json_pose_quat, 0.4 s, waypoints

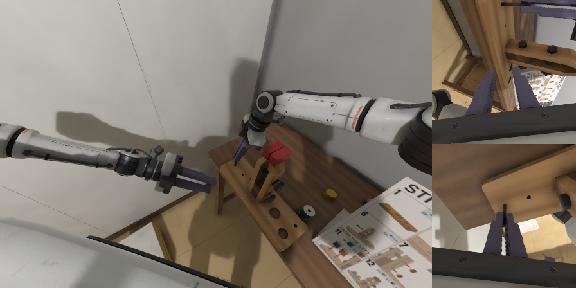R 526 34 89, -8 25 -96, -96 -28 1, 6. L 371 103 102, 19 -88 -44, 35 -36 86, 33. Base. Head 15 47. Camera 147 21 561, 66 18 -73, 26 -97 0
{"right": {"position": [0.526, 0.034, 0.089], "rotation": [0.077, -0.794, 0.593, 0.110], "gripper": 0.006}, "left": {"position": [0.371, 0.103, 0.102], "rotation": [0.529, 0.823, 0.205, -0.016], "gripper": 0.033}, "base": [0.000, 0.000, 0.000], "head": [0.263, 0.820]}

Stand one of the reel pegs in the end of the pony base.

{"right": {"position": [0.526, 0.034, 0.080], "gripper": 0.000}, "left": {"position": [0.372, 0.103, 0.102]}, "head": [0.262, 0.820]}
